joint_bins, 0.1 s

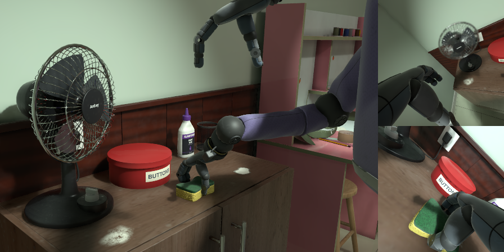R joints 17 26 -22 81 -5 -70 67, 501 -376 819, 0 0 -100, 71 -70 0, 44, tips 16 7 105, 26 67 107, 7 67 107. L joints 95 0 -83 91 -124 96 -93, 471 -79 1184, 0 0 -100, -100 0 0, 83, tips 17 11 104, 26 -92 107, 7 -92 107. Torso joints 454. Camera 573 556 1225, -6 -97 -24, -100 5 2

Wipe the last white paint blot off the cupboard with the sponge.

120 137 129 137 133 128 131 90 128 128 128 128 128 128 128 128 128 128 128 128 128 128 128 128 255 128 128 128 128 128 128 128 128 128 128
